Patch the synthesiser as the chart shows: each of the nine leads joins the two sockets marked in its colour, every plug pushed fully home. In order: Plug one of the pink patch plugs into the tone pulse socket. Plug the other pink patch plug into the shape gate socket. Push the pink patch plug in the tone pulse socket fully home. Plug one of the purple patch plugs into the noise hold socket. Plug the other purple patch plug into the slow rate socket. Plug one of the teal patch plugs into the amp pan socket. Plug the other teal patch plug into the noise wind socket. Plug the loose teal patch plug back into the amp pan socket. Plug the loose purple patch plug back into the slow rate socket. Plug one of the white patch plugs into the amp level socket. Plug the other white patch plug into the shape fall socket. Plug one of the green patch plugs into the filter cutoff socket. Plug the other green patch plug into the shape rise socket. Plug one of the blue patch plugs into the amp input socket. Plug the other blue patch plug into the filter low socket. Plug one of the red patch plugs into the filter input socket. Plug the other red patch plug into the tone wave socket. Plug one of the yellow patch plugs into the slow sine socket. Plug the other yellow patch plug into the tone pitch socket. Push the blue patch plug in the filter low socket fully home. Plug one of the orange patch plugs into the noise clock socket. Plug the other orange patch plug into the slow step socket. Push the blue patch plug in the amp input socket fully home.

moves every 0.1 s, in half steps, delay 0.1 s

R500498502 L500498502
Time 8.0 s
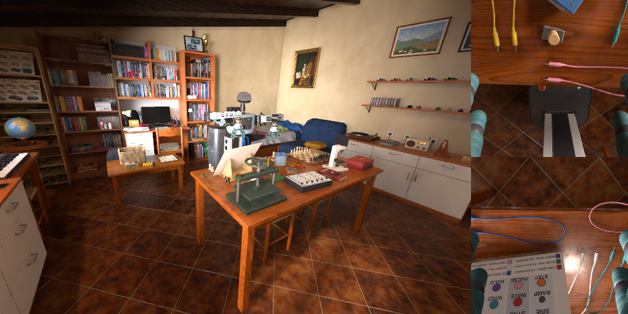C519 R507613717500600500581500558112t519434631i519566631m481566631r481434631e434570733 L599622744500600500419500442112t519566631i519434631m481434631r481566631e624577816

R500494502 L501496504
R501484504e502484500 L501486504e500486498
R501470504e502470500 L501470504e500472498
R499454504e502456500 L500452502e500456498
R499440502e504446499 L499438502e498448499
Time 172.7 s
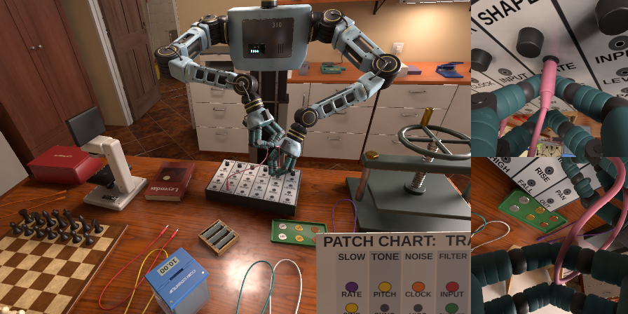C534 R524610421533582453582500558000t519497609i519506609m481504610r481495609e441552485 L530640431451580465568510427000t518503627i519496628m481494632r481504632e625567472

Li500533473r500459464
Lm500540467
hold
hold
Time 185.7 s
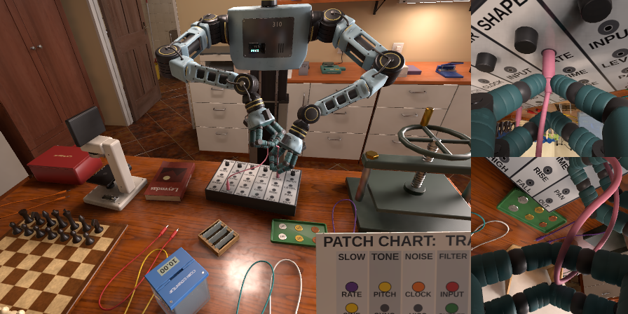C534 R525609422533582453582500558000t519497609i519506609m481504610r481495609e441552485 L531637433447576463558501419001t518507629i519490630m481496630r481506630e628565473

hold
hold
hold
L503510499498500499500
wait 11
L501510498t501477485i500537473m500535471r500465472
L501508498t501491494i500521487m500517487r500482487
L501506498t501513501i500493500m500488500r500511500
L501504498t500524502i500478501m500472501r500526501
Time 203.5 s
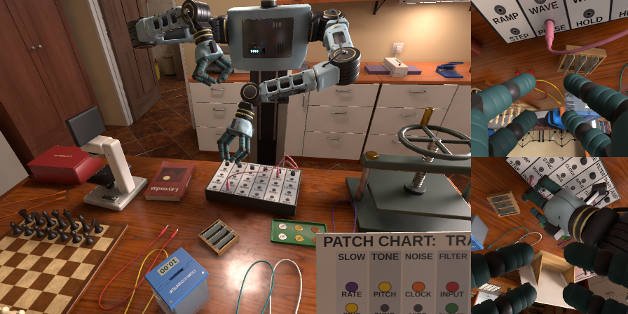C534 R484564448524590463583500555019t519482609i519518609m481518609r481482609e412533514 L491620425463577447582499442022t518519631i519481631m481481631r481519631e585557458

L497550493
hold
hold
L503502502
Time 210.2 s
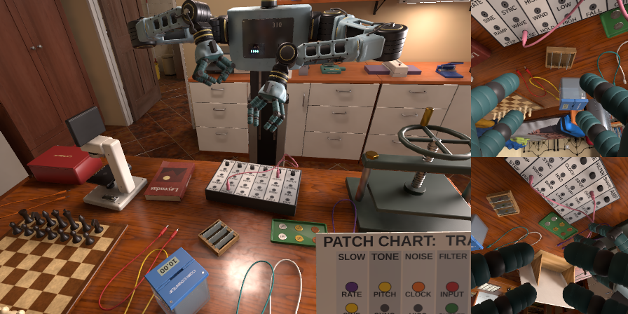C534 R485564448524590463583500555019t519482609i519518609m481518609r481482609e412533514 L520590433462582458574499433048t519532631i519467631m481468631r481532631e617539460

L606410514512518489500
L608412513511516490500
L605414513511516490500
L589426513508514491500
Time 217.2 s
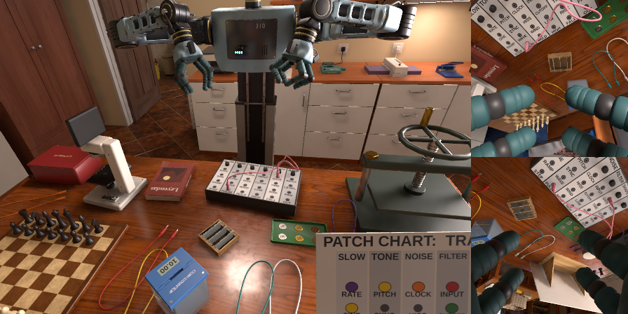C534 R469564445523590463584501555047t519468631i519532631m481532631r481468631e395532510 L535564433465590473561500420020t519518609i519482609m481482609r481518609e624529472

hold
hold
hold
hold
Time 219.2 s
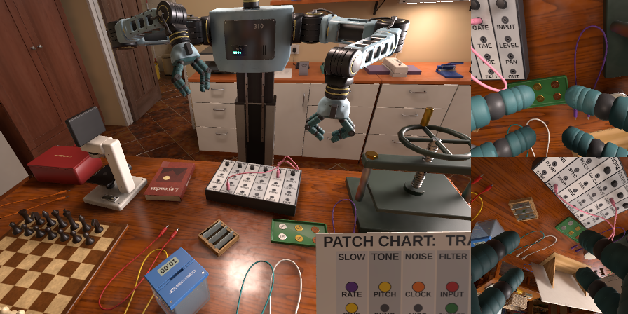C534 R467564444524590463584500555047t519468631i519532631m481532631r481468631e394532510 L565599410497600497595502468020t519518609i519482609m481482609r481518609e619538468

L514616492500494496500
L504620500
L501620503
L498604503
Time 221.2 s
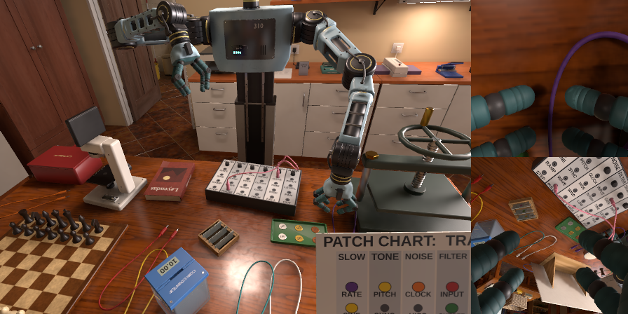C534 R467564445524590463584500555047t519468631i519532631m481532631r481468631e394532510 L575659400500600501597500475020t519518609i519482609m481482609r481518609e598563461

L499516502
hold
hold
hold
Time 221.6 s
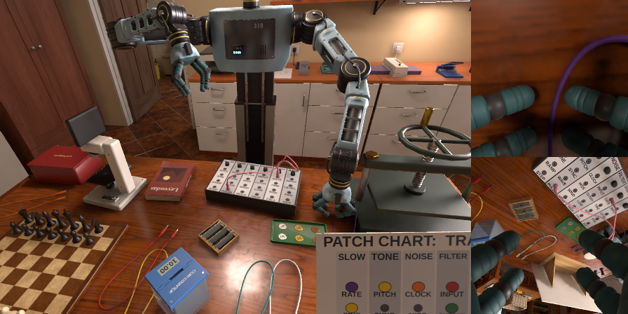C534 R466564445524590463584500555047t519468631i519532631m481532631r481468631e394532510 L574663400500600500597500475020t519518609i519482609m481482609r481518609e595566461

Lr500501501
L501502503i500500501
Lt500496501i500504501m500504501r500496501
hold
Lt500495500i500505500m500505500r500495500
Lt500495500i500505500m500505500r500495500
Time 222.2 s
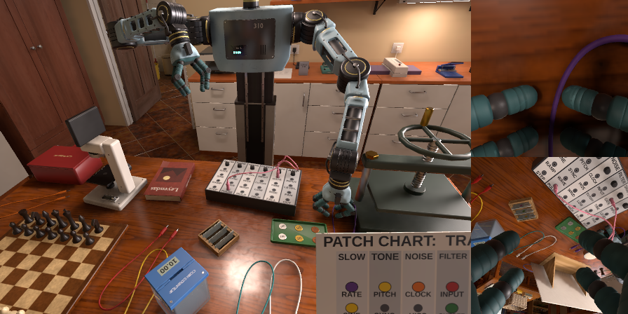C534 R466564445524590463584500555047t519468631i519532631m481532631r481468631e394532510 L574663400500600500597500475014t519515609i519485609m481485609r481515609e595566461

Lt500495500i500505500m500505500r500495500
Lt500495501i500504501m500504501r500496501
Lt500496501i500504501m500504501r500496501
Lt500496501i500504501m500504501r500496501
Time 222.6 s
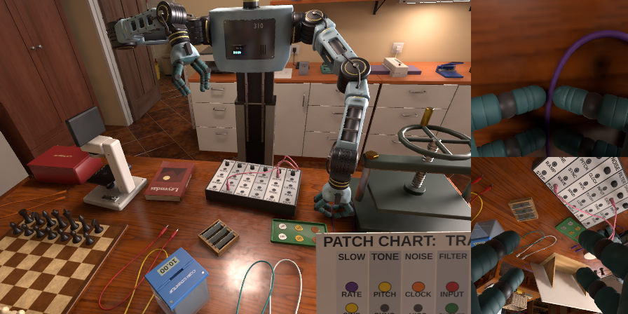C534 R466564445524590463584500555047t519468631i519532631m481532631r481468631e394532510 L574663400500600500597500475002t519509609i519490609m481490608r481510608e595566461

Lt500495500i500505500m500505500r500495500
Lt500495500i500505500m500505500r500495500
Lt500494500i500505500m500505500r500495500
Lt500499499i500501499m500506499r500494499
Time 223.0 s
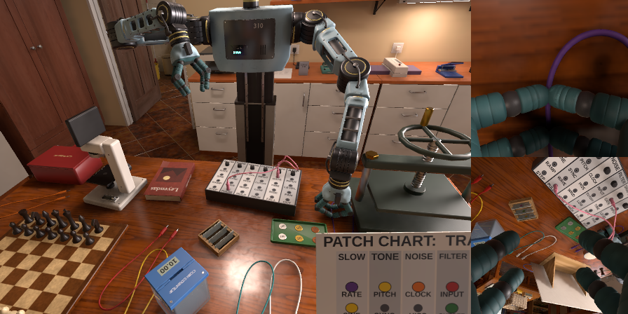C534 R466564445524590463584500555047t519468631i519532631m481532631r481468631e394532510 L574663400500600500597500475000t519505610i519492610m481493610r481507610e595566461

Lt500497497i500504497m500504497r500496497
Lt500495496i500507495m500507495r500494495
hold
Lm500506496
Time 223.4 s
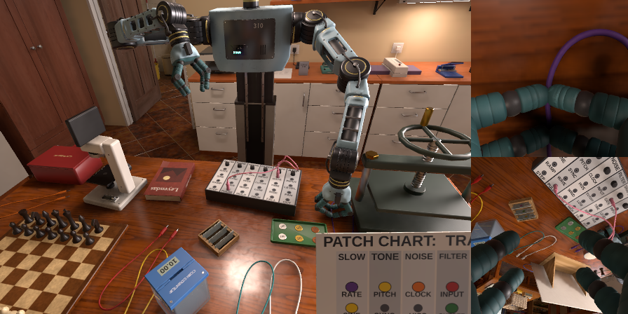C534 R466564445524590463584500555047t519468631i519532631m481532631r481468631e394532510 L574663400500600500597500475000t519505610i519492610m481493610r481506610e596565461

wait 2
L501498503t500492494i500512492m500511492r500489492
L501490503t500488489i500518484m500517484r500483484
L501482503t500485485i500522477m500522477r500479477
L501472503r500479477
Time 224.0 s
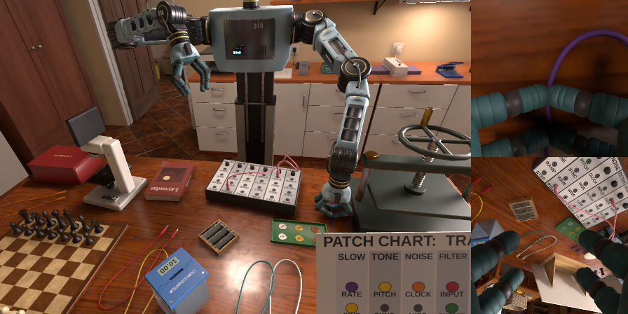C534 R466565444524590463584500555047t519468631i519532631m481532631r481468631e394532510 L574662400500600500597500475000t519505610i519493610m481494610r481506610e596565461

L500464504i500521478
L502460504
L501470503
hold
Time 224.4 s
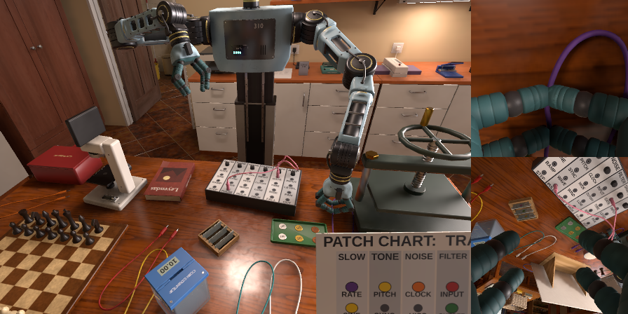C534 R467564445524590463584500555047t519468631i519532631m481532631r481468631e394532510 L574657401500600500597500475000t519504609i519494609m481494610r481506610e600562461

hold
hold
hold
hold
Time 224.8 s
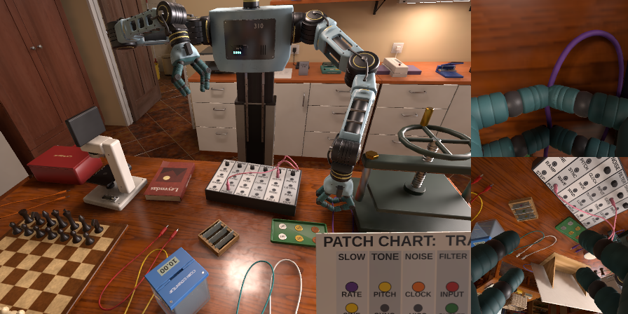C534 R467564444524590463584500555047t519468631i519532631m481532631r481468631e394532510 L574656400500600500597500475000t519504609i519494609m481494610r481506610e601561461

Lt500485488m500508500r500491500
Lm500499504r500501504
Lm500495505r500505505
Lm500494505r500507505
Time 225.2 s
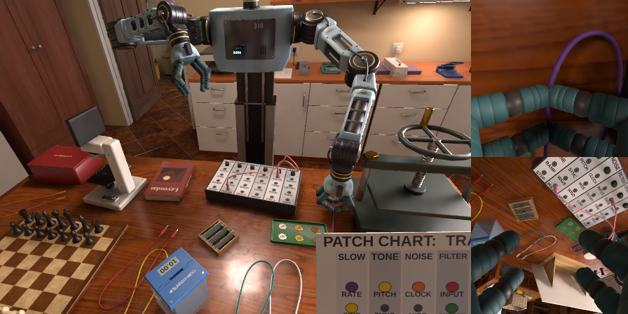C534 R467564445524590463584500555047t519468631i519532631m481532631r481468631e394532510 L574655401500600500597500475000t519504610i519494610m481493613r481506613e601561461

Lt500486487m500494505r500506505
Lm500495505r500505505
Lm500495504r500504504
Lm500495504r500505504
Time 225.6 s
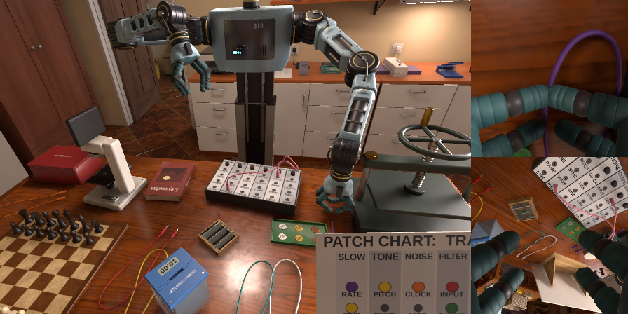C534 R467564444524590463584500555047t519468631i519532631m481532631r481468631e394532510 L574656401500600500597500475000t519504610i519494610m481487619r481513619e601561461

Lm500495504r500505504
Lm500496504r500505504
Lm500496504r500505504
Lm500496504r500505504
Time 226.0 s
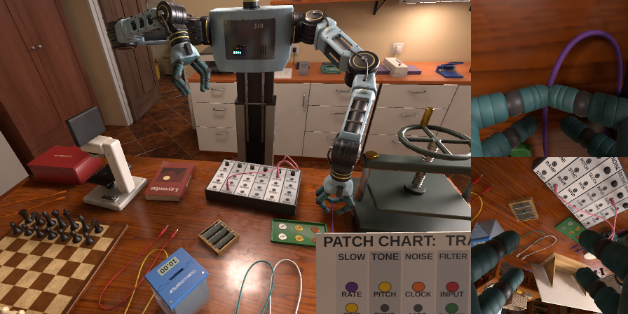C534 R467564444524590463584500555047t519468631i519532631m481532631r481468631e394532510 L574656401500600500597500475000t519504610i519494610m481482624r481518624e601561461

Lm500495503r500505503
Lm500495503r500505503
Lm500507502r500493502
Lm500507502r500493502
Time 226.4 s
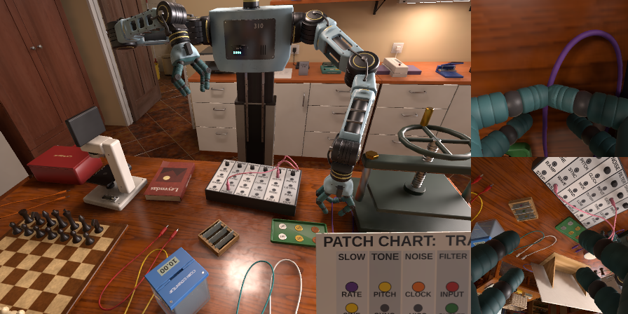C534 R467564444524590463584500555047t519468631i519532631m481532631r481468631e394532510 L574656401500600500597500475000t519504610i519494610m481477628r481524628e601561461

Lm500507502r500493502
Lm500509501r500491501
Lm500510499r500490499
Lm500511498r500489498
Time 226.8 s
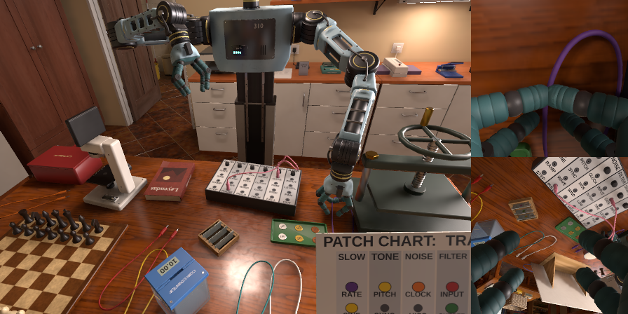C534 R467564444524590463584500555047t519468631i519532631m481532631r481468631e394532510 L574656401500600500597500475000t519504610i519494610m481484630r481516630e601561461

Lm500509498r500490498
hold
hold
hold
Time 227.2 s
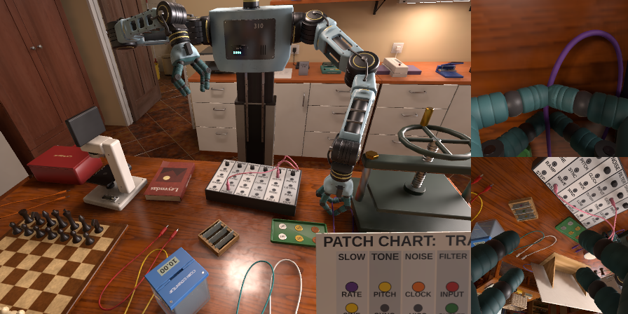C534 R467564444524590463584500555047t519468631i519532631m481532631r481468631e394532510 L574656401500600500597500475000t519504610i519494610m481493629r481506629e601561461

L489472495
L477446488
L467418477
L465404469
L466394460497500501500
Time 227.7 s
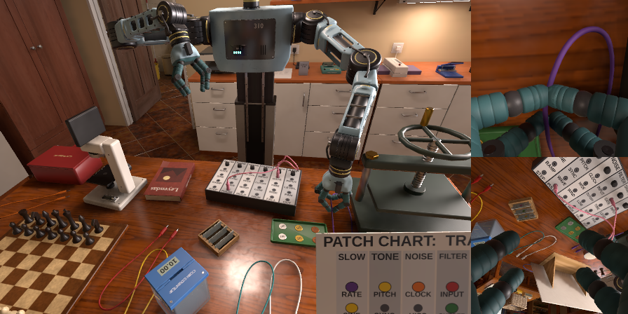C534 R467564444524590463584500555047t519468631i519532631m481532631r481468631e394532510 L571649399500600500597500475000t519504610i519494610m481493629r481506629e601558460

L467388451492500502500
L470386446482500506500e500450486
L472386443474500508500
L476386443466500509500
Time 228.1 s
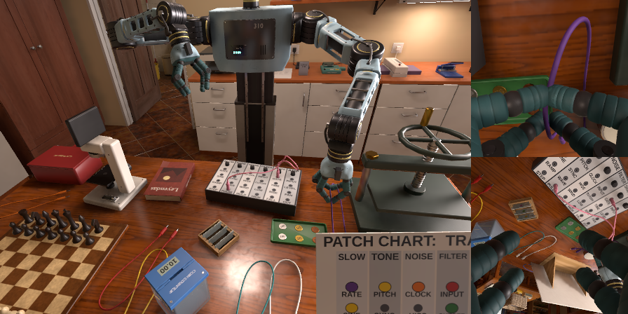C534 R466565444524590463584500555047t519468631i519532631m481532631r481468631e394532510 L566630390499600496597500475000t519504610i519494610m481493629r481506629e601551457

L479386442463500510500
L483386445460500511500
L485384448458500511500
L489380458455500512500
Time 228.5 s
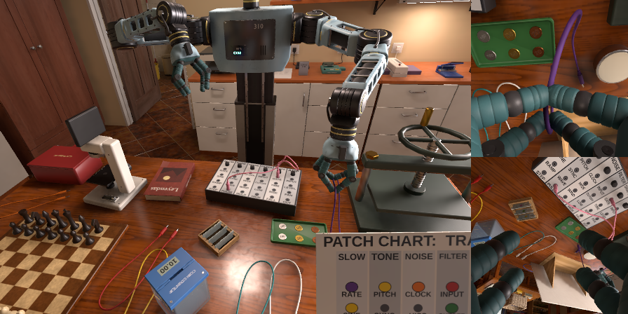C534 R467564445524590463584500555047t519468631i519532631m481532631r481468631e394533510 L562611380494597476597500475000t519504610i519494610m481493629r481506629e605543458

L493376470455500512500
L497374486455500512500
L499372497455502512500
L497372505457502513500
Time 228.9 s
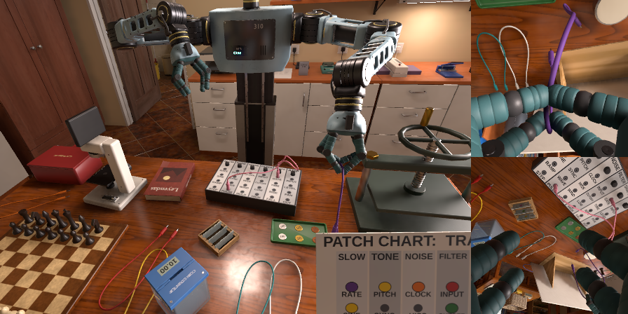C534 R467564444524590463584500555047t519468631i519532631m481532631r481468631e394533510 L560591373488587452597500475000t519504610i519494610m481493629r481506629e612537462

L491376511460504511500e540472534
L471384520469512512500
L451394530478522510500
L433404541486530508500
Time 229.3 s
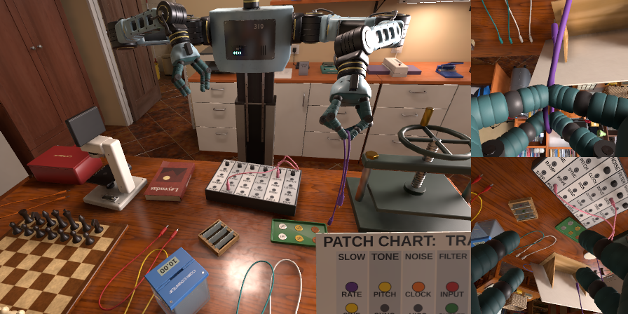C534 R467564445524590463584500555047t519468631i519532631m481532631r481468631e394533510 L558570374481572433596500473000t519504610i519494610m481493629r481506629e620533468

L424408547491534506500
L418410548493536507500
L417410550493536507500
L416412549493536507500
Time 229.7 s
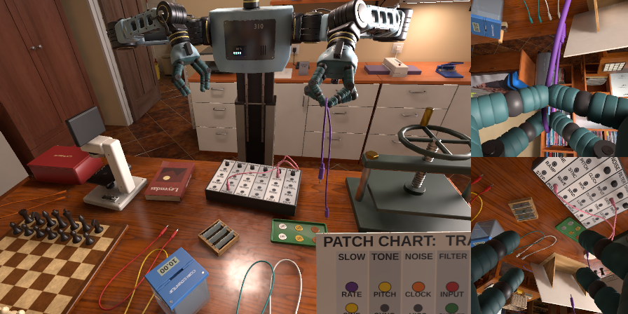C534 R467564444524590463584500555047t519468631i519532631m481532631r481468631e394533510 L546553381466566433590502456000t519504610i519494610m481493629r481506629e620530469

R502502501 L417412550493536507500
R509514496497504498500 L416414549493538507500e476476482
R518532490495508497500 L413420552493538507500e474476481
R534560479489512495500 L407432555493542507500e469482478
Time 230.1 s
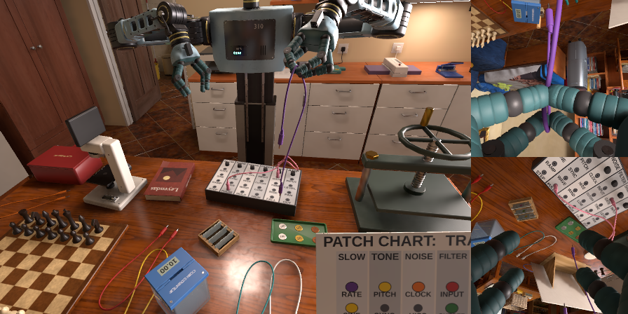C534 R467565444524590463584500554047t519468631i519532631m481532631r481468631e395533510 L532539389450562439579503438000t519504610i519494610m481493629r481506629e618526467

R548586471484518492500 L400444558492544509500e465488476
R560602464482520491500 L396456558492546509500
R564608462480522490500 L395458560490546508500
R564608462479522489500 L394462561490546508500
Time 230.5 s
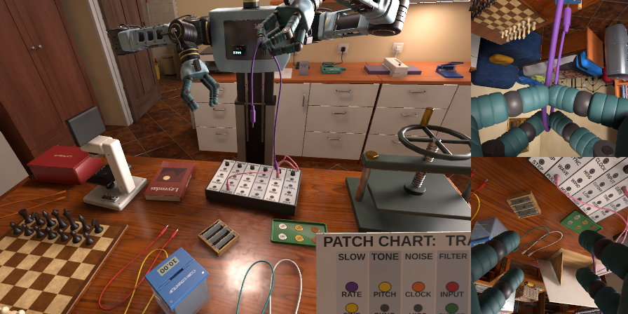C534 R474578439523586455589501546047t519468631i519532631m481532631r481468631e397538505 L515528398434557451561503421000t519504610i519494610m481493629r481506629e612524463

R562606465479522489500 L396462562492546509500
R553590472482520491500 L410468555492540509500
R544570478485516493500 L430474541495532508500
R526542488 L458484526
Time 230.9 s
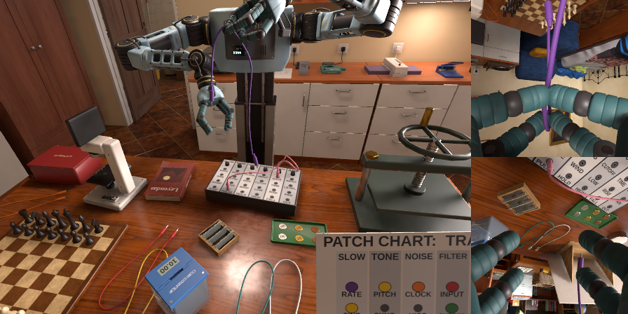C534 R484595432521579443594500535047t519468631i519532631m481532631r481468631e404548497 L497522408421552467539501408000t519504610i519494610m481493629r481506629e604523458

R514522497494504499500 L482490514
R504506500
hold
hold
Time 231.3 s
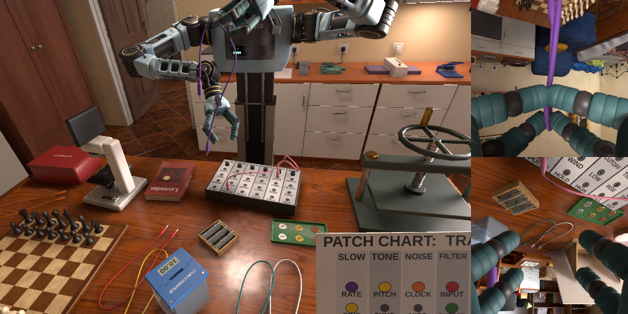C534 R487601430520577439595500531047t519468631i519532631m481532631r481468631e407552495 L492520411418550473531500405000t519504610i519494610m481493629r481506629e600523457

hold
hold
hold
hold
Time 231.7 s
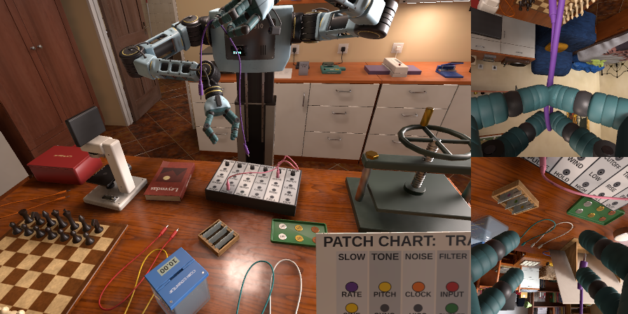C534 R487601430520577439595500531047t519468631i519532631m481532631r481468631e407552495 L492520411418550473531500405000t519504610i519494610m481493629r481506629e600523457

hold
hold
hold
hold
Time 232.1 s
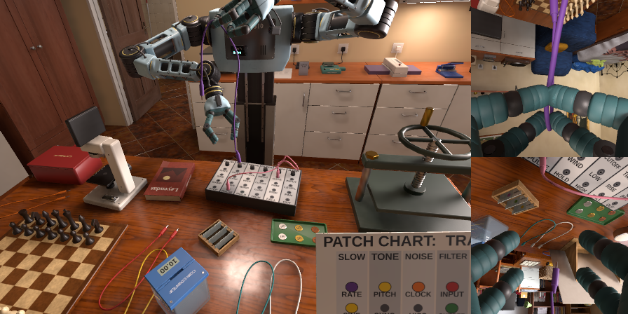C534 R487601430520577439595500531047t519468631i519532631m481532631r481468631e407552495 L492520411418550473531500405000t519504610i519494610m481493629r481506629e600523457

hold
hold
hold
hold
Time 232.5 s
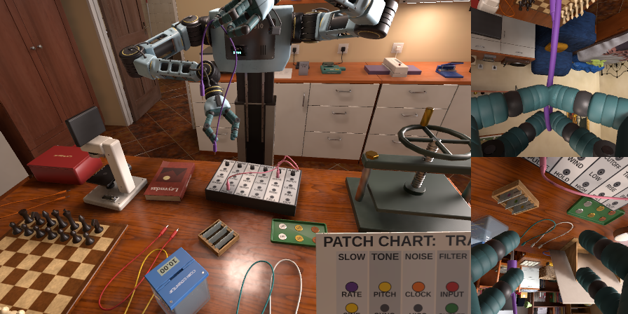C534 R487601430520577439595500531047t519468631i519532631m481532631r481468631e407552495 L492520411418550473531500405000t519504610i519494610m481493629r481506629e600523457

hold
hold
hold
hold
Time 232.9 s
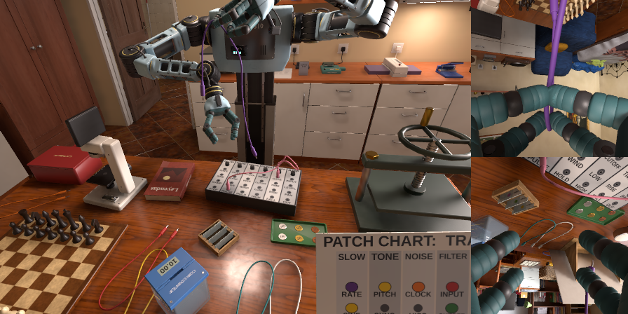C534 R487601430520577439595500531047t519468631i519532631m481532631r481468631e407552495 L492520411418550473531500405000t519504610i519494610m481493629r481506629e600523457

hold
hold
hold
hold
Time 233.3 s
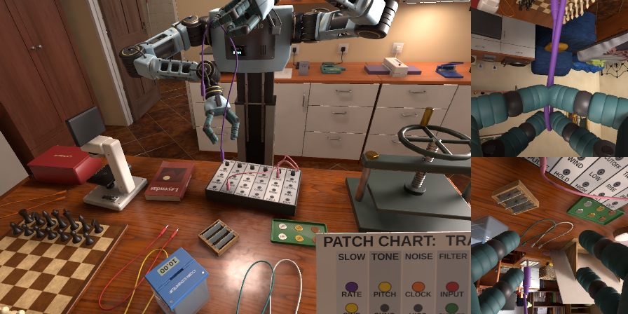C534 R487601430520577439595500531047t519468631i519532631m481532631r481468631e407552495 L492520411418550473531500405000t519504610i519494610m481493629r481506629e600523457

hold
hold
hold
hold
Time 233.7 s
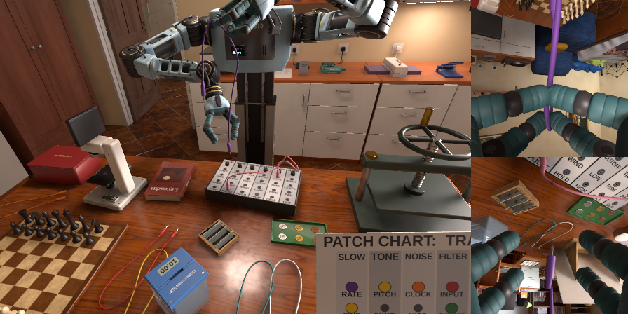C534 R487601430520577439595500531047t519468631i519532631m481532631r481468631e407552495 L492520411418550473531500405000t519504610i519494610m481493629r481506629e600523457

hold
hold
hold
hold
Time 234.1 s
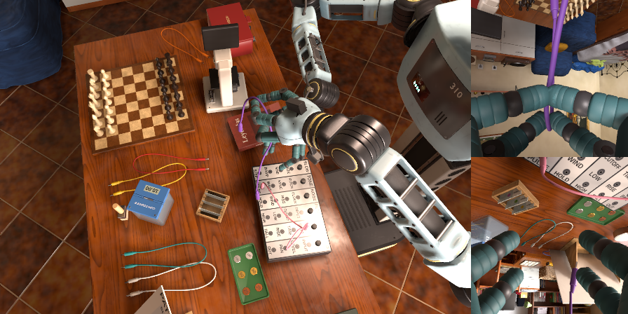C564 R523715358454577455570500429047t519468631i519532631m481532631r481468631e545667459 L507635345439550562429500430000t519504610i519494610m481493629r481506629e597638268

hold
hold
hold
hold
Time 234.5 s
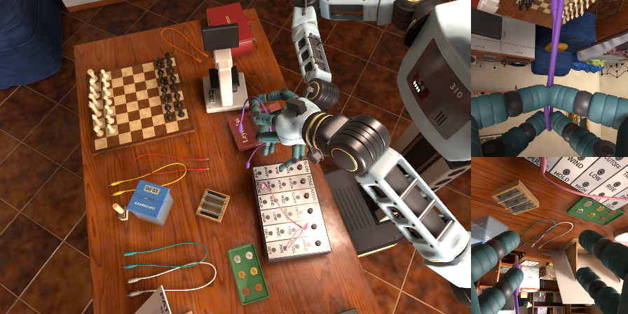C564 R523715358454577455570500429047t519468631i519532631m481532631r481468631e545667459 L507635345439550562429500430000t519504610i519494610m481493629r481506629e597638268

hold
hold
hold
hold
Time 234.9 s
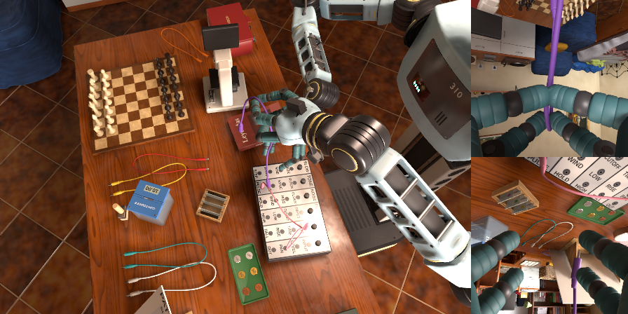C564 R523715358454577455570500429047t519468631i519532631m481532631r481468631e545667459 L507635345439550562429500430000t519504610i519494610m481493629r481506629e597638268

hold
hold
hold
hold
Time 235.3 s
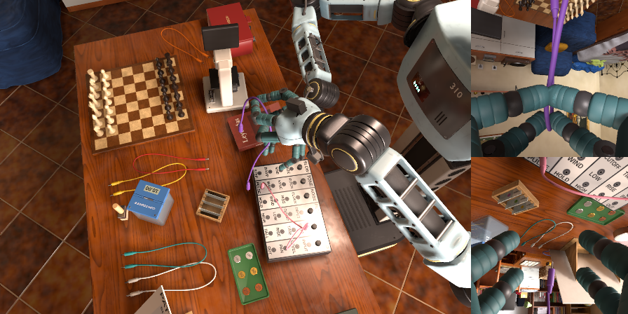C564 R523715358454577455570500429047t519468631i519532631m481532631r481468631e545667459 L507635345439550562429500430000t519504610i519494610m481493629r481506629e597638268

hold
hold
hold
hold
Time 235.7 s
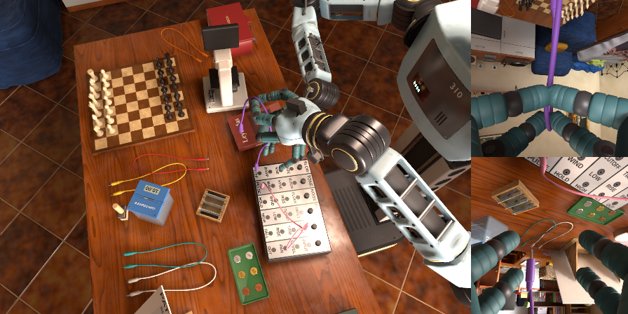C564 R523715358454577455570500429047t519468631i519532631m481532631r481468631e545667459 L507635345439550562429500430000t519504610i519494610m481493629r481506629e597638268

hold
hold
hold
hold
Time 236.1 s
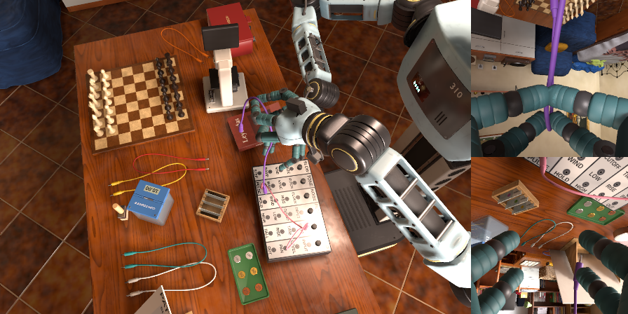C564 R523715358454577455570500429047t519468631i519532631m481532631r481468631e545667459 L507635345439550562429500430000t519504610i519494610m481493629r481506629e597638268

hold
hold
hold
hold
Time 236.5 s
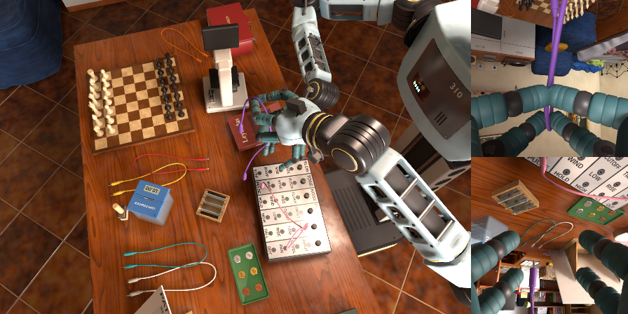C564 R523715358454577455570500429047t519468631i519532631m481532631r481468631e545667459 L507635345439550562429500430000t519504610i519494610m481493629r481506629e597638268

hold
hold
hold
hold
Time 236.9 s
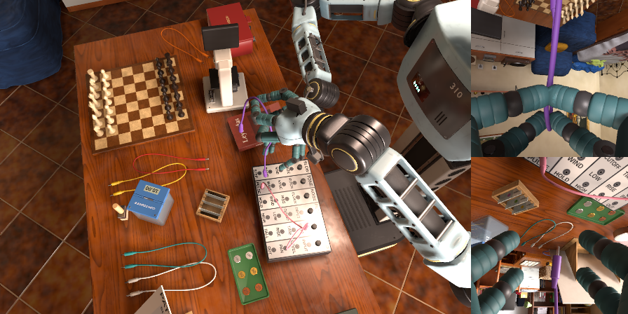C564 R523715358454577455570500429047t519468631i519532631m481532631r481468631e545667459 L507635345439550562429500430000t519504610i519494610m481493629r481506629e597638268

hold
hold
hold
hold
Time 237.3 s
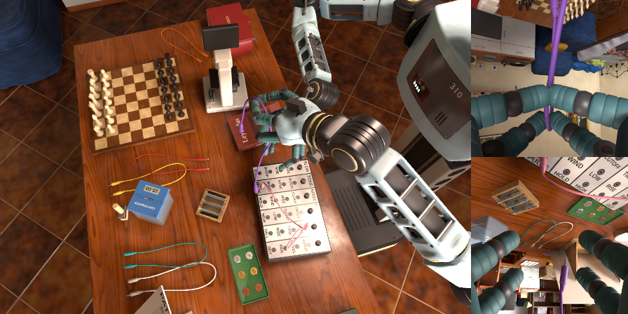C564 R523715358454577455570500429047t519468631i519532631m481532631r481468631e545667459 L507635345439550562429500430000t519504610i519494610m481493629r481506629e597638268

hold
hold
hold
hold
